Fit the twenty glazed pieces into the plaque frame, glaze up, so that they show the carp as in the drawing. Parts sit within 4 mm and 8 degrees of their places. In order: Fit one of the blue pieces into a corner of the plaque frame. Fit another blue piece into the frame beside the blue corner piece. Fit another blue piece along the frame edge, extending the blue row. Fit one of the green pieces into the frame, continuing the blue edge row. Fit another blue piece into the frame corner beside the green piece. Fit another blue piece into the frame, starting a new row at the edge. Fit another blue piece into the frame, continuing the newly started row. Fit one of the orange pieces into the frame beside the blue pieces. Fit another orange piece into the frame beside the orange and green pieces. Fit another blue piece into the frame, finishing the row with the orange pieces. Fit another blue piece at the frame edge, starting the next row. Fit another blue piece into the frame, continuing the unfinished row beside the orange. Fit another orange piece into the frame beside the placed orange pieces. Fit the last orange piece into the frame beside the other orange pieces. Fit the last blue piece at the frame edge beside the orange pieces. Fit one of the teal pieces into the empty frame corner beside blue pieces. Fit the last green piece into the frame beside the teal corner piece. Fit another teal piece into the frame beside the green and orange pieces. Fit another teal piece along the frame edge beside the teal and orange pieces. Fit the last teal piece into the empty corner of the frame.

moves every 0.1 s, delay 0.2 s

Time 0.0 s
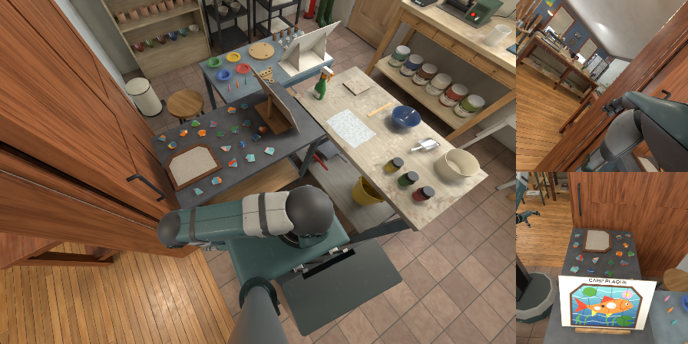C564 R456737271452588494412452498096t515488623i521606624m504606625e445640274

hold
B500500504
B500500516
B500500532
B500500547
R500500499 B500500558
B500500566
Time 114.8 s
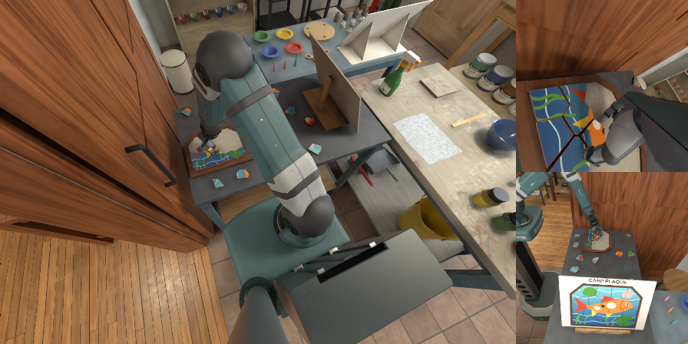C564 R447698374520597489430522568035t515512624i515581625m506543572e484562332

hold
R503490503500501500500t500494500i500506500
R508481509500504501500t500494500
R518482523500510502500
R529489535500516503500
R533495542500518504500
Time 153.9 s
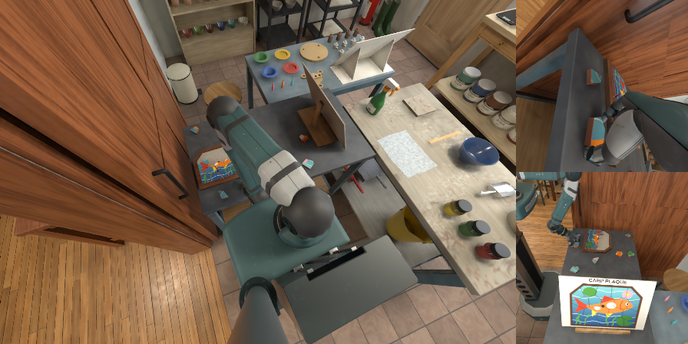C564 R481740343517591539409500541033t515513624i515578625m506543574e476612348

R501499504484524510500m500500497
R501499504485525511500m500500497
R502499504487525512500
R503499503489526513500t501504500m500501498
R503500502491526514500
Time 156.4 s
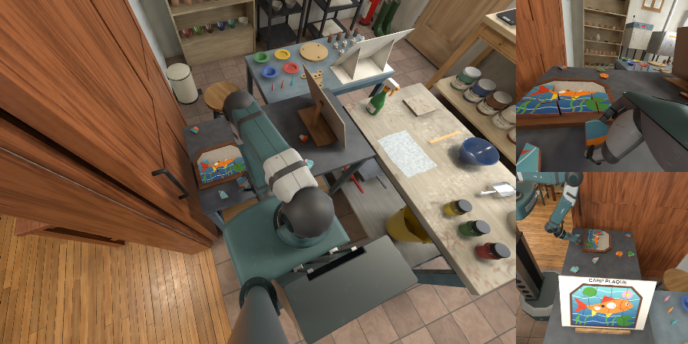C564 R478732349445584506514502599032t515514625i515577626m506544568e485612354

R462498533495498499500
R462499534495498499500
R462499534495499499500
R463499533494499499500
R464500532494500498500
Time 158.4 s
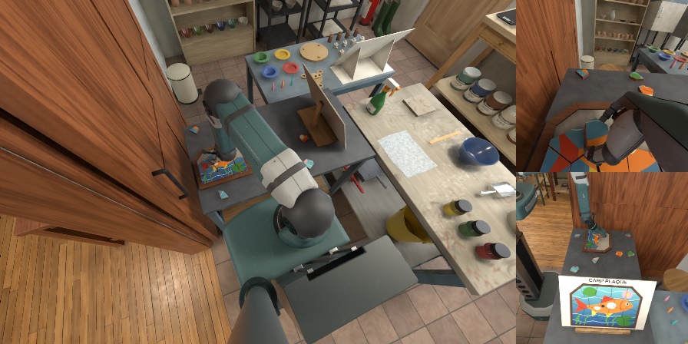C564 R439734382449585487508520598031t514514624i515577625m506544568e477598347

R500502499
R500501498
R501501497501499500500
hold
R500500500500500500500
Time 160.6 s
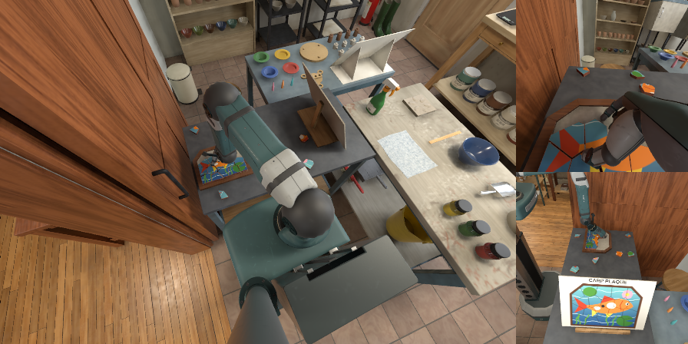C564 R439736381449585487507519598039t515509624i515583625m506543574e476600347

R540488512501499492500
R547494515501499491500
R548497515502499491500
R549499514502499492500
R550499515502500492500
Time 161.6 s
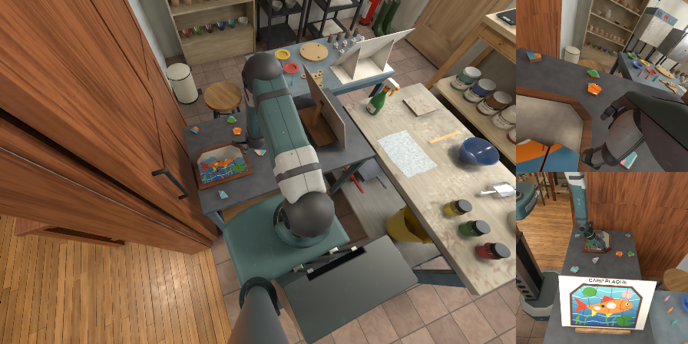C564 R485728395473596491510512599041t515508624i515586625m506543575e502588356

R551500515501500493500
R551500515502500492500
R551500515502500493500
R551500515501500493500
R551500515501499492500
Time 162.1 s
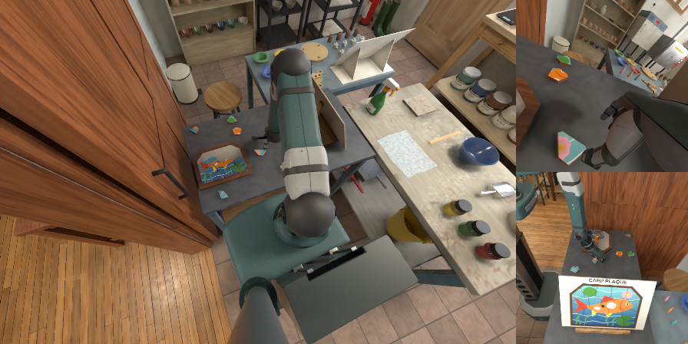C564 R512728403486599494512508599041t515508624i515586625m506543575e519588360

R551500514502499492500
R551500515502499492500
R551500515502499492500
R551502514501499492500
R550506514501499492500
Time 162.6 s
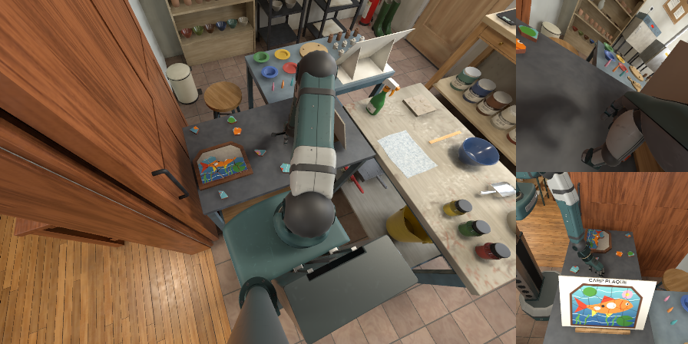C564 R536728411499600496511504599041t515508624i515586625m506543575e535590360

R546511513502499492500
R533515509502499494500
R520517505501499496500
R510511502
hold
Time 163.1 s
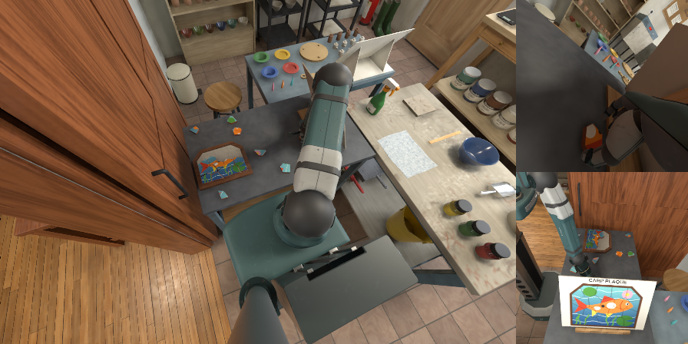C564 R561734418513599499509500600041t515508624i515586625m506543575e547597360

hold
hold
R500504500t500505500i500495500
R500508500
R500510500t500505500i500495500
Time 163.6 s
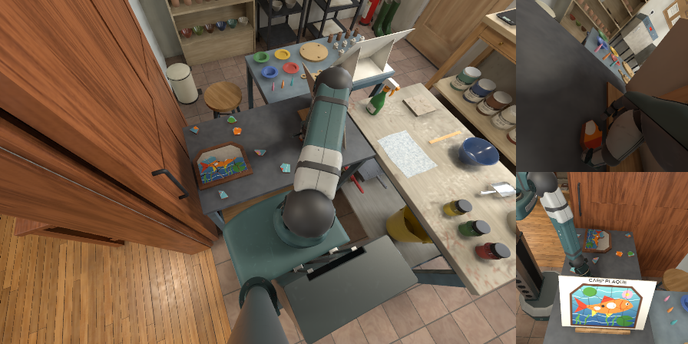C564 R563736418514599499509500600041t515508624i515585625m506543575e549600360

R500510500t500504500i500495500
R500506500t500504500i500495500
Ri500495500
Rt500503500i500495500
Rt500504500i500498500
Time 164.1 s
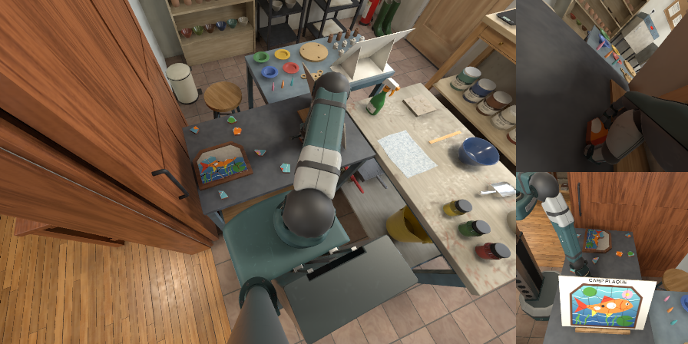C564 R563740418514599499509500600030t515515624i515577625m506543575e549604361

Rt500502500i500497500m500500499
R500499500t500503500i500496500m500500497
R500495500t500504499i500495499
R499489500t500505499i500495499m500500497
R496484501500499500500m500500497
R491483501500498500500t500505500
R483493501500497500500m500501498
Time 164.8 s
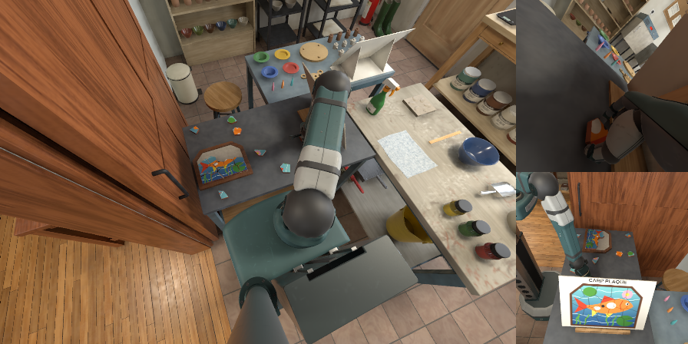C564 R563738418514599499509500600028t515516624i515575625m506543572e549602361

R478504502500496500500
R484511502499497500500
R492513501
R498511500500499500500
R499509500501498499500
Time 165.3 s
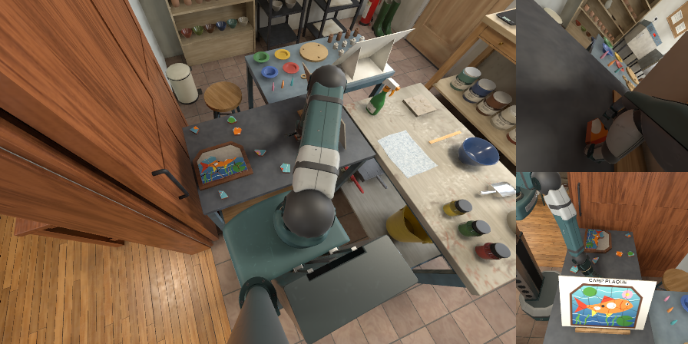C564 R555736419514599499503500600028t515516624i515575625m506544569e545600361

R499505500501493494500
R498502499501486489500
R497500498501483487500
R497500499502484487500
R498501500501490492500
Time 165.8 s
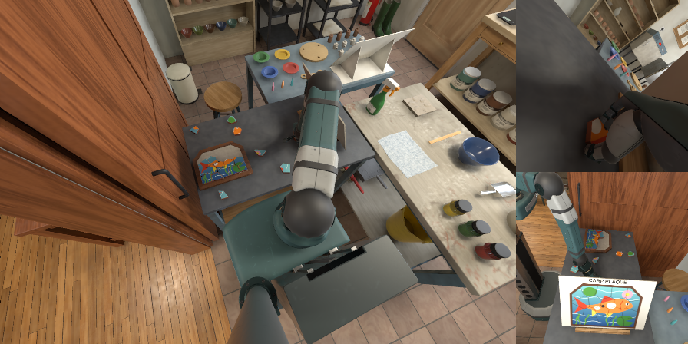C564 R555740419520598502495499600028t515516624i515575625m506544569e544604362

hold
hold
hold
R500499500t500502500i500498500
R500498500t500499500i500499500
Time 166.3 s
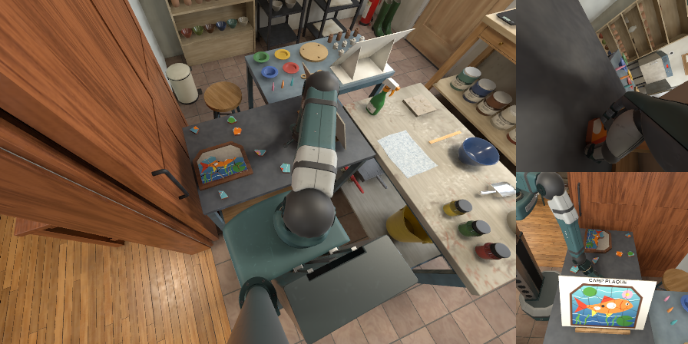C564 R554740419533594508476500597028t515516624i515575625m506544569e542605363

R500492499t500498500i500502500
R500487500500502501500t500496500i500504500
R502488501499511509500t500493500i500510500m500500501
R505492502498522517500t500495500i500508500m500499503
R506496502499527521500m500499504
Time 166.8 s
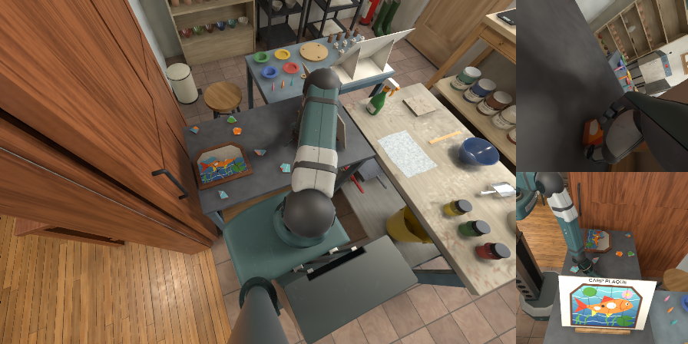C564 R554738419533594508477500597030t515515625i515576625m506544569e542602362

R506497502501529521500m500500504
R506498501504530521500
R505500500506531521500m500500502
R505501498509530520500
R506502497512529520500
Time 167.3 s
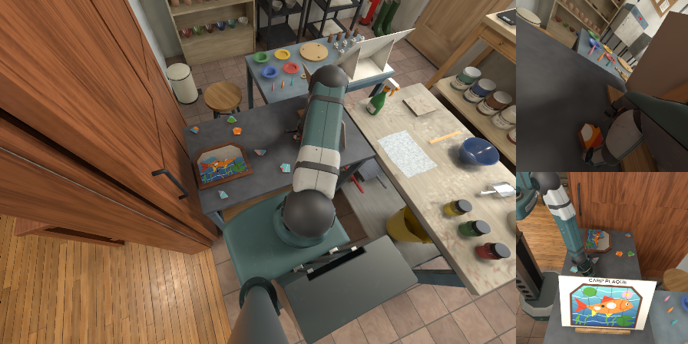C564 R555735420497600501527499596040t515509625i515584625m506544573e546599361

R505503497514528519500
R503504496515524518500
R502503497511515511500
hold
hold
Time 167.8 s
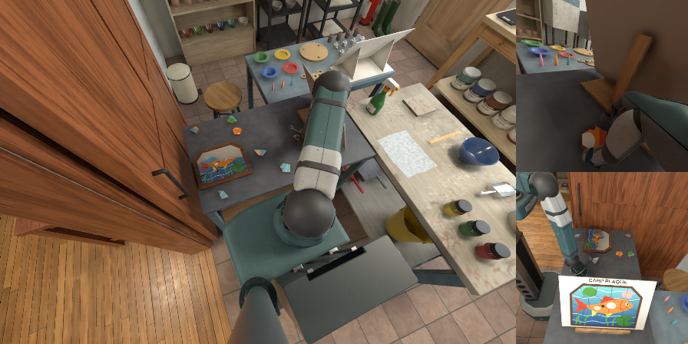C564 R557735420469589532572500569040t515509625i515584625m506543574e549604361

R500500500500500500500
hold
Rt500504500i500495500
R501504500
R501508500t500504500i500495500
R501510499t500504500i500495500
R501509499i500495500
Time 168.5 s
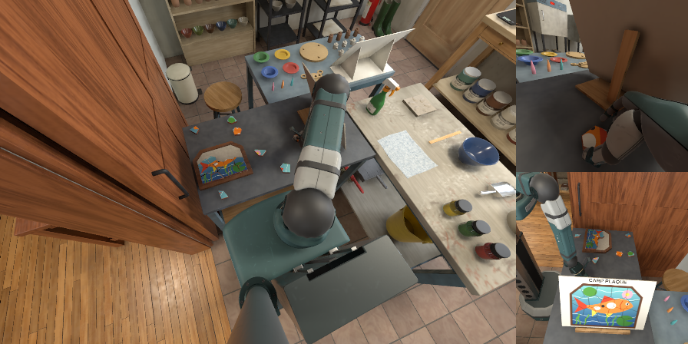C564 R557736420468587538575500566035t515512625i515581625m506543574e549606361

R501505500t500503500i500495500
R500502500t500504500i500494500
Rt500504500i500494500
Rt501500500i500498500
Rt501503499i501496499m500500498
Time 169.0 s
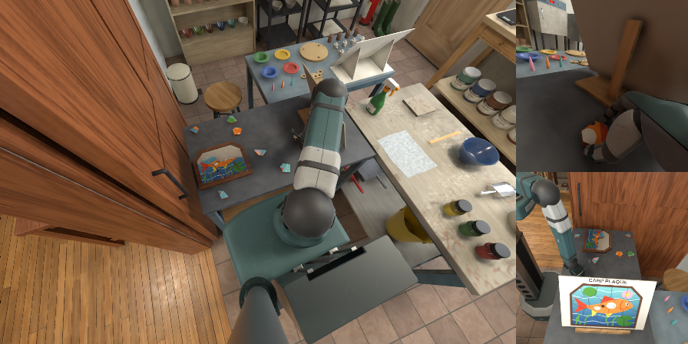C564 R557740419468587537575500566028t515516625i515574626m506543574e550610361

R500500500498498499500t500504499m500500497
R499500501493491493500t500506499i501495499m500500497
R498499503489484488500m500500497
R498498504488480485500m500500497
R498498504488478484500
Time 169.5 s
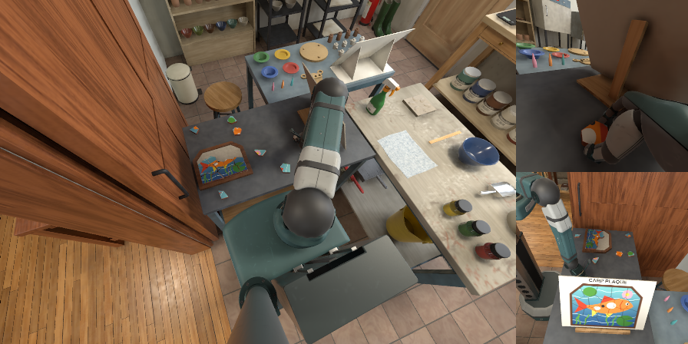C564 R557740419470590532571500570027t515516624i515573625m506543572e549609361

R497499503490477484500
R496499502492476484500
R496499502494476484500
R496499502495476484500
R496500500497476484500
